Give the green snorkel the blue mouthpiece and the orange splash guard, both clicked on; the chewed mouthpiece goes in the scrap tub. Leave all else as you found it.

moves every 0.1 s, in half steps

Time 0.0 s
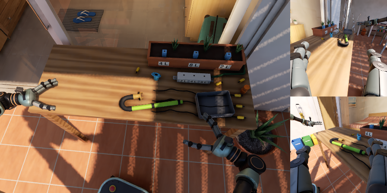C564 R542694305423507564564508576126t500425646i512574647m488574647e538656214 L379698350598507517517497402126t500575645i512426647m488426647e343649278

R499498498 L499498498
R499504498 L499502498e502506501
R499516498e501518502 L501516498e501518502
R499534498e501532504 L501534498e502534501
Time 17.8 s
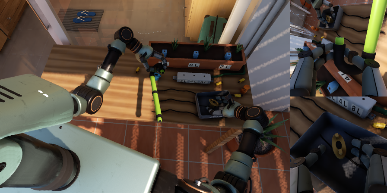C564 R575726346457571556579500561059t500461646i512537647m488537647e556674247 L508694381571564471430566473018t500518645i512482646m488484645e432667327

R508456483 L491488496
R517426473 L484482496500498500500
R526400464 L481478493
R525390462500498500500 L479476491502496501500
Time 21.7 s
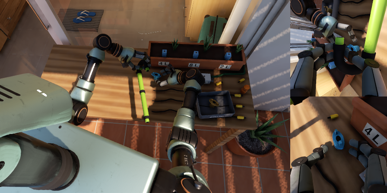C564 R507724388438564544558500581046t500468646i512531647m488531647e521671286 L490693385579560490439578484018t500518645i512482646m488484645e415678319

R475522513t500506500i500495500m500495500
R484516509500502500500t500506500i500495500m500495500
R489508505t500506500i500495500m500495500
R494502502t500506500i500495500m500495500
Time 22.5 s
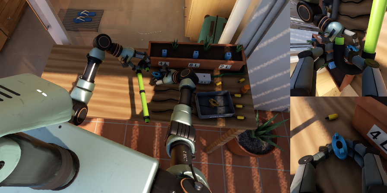C564 R503728391438564545559500581023t500481646i512520647m488522647e520668290 L490693385579560490439578484018t500518645i512482646m488484645e415678319

Rt500500499i500495500m500500499
R501486496502498499500t500514495i500492497m500490497 L503500495498500501500
R504460491504496499500t500529486i500482492m500479492 L512504493494504502500
R514442475513490494500t500539476i500473486m500469486 L524508489488506503500
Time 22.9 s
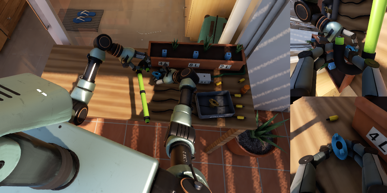C564 R503725390438564545558499582019t500483646i512517646m488521647e519669288 L491694385579560488439577484018t500518645i512482646m488484645e416678319

R534448443529476484500t500538476i500472486m500468485 L532512487485508504500
R551466414541464476500t500536477m500467485 L537518484483510505500
R561472395546460471500 L544520480481512505500
R558472393546460471500t500535478 L544518480481512505500
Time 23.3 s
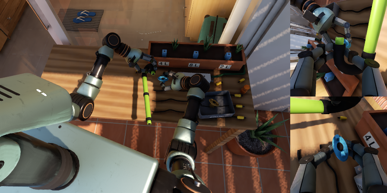C564 R512717375438562548537470588017t500485645i512516646m488521646e521680272 L498698382576560475435573479018t500518645i512482646m488484645e423674323

R550466393547458469500 L542516480481512505500
R535456406547458469500 L537516482483510505500
R519446423547460469500 L531514483486508504500
R503440441547462469500 L525510485488508503500
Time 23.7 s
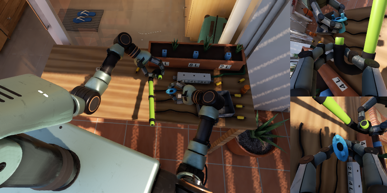C564 R521708356438560550501436577017t500485645i512516646m488521646e527685253 L507702378571559462431568475018t500518645i512482646m488484645e430668328

R489438458546462469500 L522508488489506505500
R480440470544464470500 L520508488491506505500
R477450483540468473500t500534479i500474487m500468485 L515506488492504502500
R479470497532476479500t500531482i500476489m500470487 L511504489494504502500
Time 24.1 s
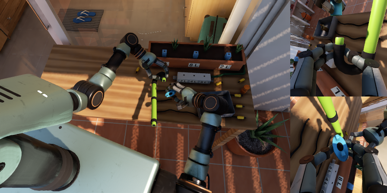C564 R518696349438557553469419550017t500485645i512516646m488521646e527686246 L511704375568558455428564474018t500518645i512482646m488484645e434663331

R482494519521484486500t500526487i500481492m500475490 L510502491495502503500
R485510535511492493500 L509502494495502503500
R490516538t500526487 L507502494
R494512524 L503500495498502501500
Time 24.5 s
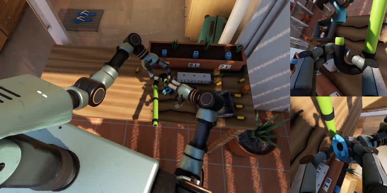C564 R515697355438556554460417539018t500484645i512516646m488521646e523686252 L513705374566557452427562473018t500518645i512482646m488484645e436661333

R497506511500500500500 L501498496
hold
hold
hold
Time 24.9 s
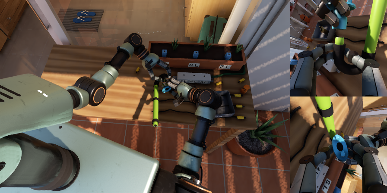C564 R514698357437556554460417539018t500484645i512516646m488521646e522686253 L514705374566557451426562473018t500518645i512482646m488484645e436660333

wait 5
R497498497
hold
R498498499
hold
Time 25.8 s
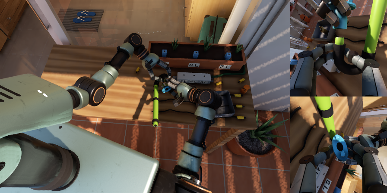C564 R514698357437556554460417539018t500484645i512516646m488521646e522686253 L514705374566557451426562473018t500518645i512482646m488484645e436660333

R499498502502498499500
R496502509503498497500
R494506516505496495500
R496506518
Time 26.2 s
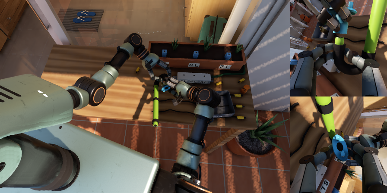C564 R514699359438556554457417537018t500484645i512516646m488521646e521685255 L514705374566557451426562473018t500518645i512482646m488484645e436660333

R498506517
R500508516
R499508519
R500508523t500528486i500480491m500473489
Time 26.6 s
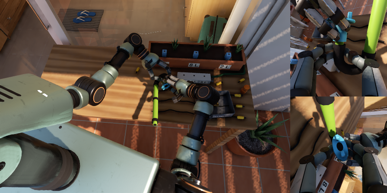C564 R514701363437556554457417536018t500484645i512516646m488521646e521685259 L513705374566557452426562473018t500518645i512482646m488484645e436660333

R498508525t500531483i500477489m500471487
R499510527499502498500t500534479i500474487m500468485
R500512531t500535478i500473487m500467484 Lt500464478i500529486m500527487
R501512533t500536477m500469486
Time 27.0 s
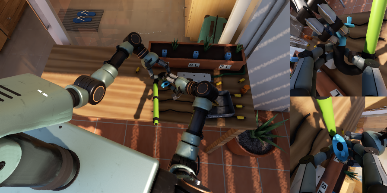C564 R514703367437557553457418537017t500485644i512516645m488522646e521684262 L513705376566558453426562473018t500518644i512482646m488484645e436660334

R503512532
R503510526
R502506514
R500496494
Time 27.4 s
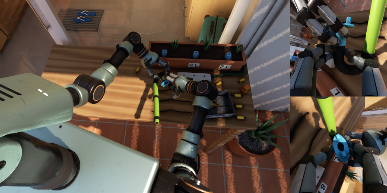C564 R514703367437556553457417536017t500486644i512517646m488523646e521683263 L513706377567558454427562473018t500518644i512482646m488484645e436659335

R501490479
R500488477
R497490482
R497492488
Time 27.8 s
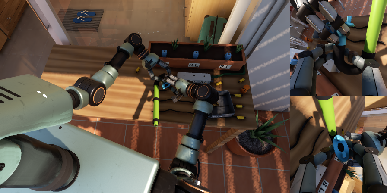C564 R514701363438557554457418537017t500486644i512517646m488522646e520684259 L514704373566557451426562473018t500518644i512482646m488484645e436660333

hold
hold
R498494494t500530483i500476489m500472489
R500492494t500513494i500489496m500488496
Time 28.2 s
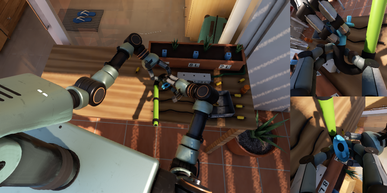C564 R514701363439557554457418537017t500485644i512517646m488522646e520685259 L514705373566557451426562473018t500518644i512482646m488484645e436661333

Rt500499500i500501500m500501500
Rt500499500i500502500m500502500
Rt500498500i500503500m500503500
Rt500498499i500504500m500504500
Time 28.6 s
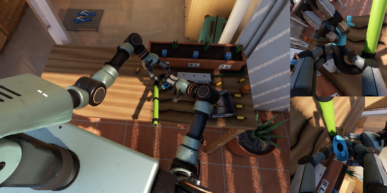C564 R514701363438557554457418537024t500481645i512519646m488525646e521685259 L514705374566557451426562473018t500518644i512482646m488484646e436660333

Rt500488500i500511500m500510500
R506490490t500477500i500518500m500516500
R526474474m500512500
R547462460497506503500t500489500i500510500m500506500 L499496496
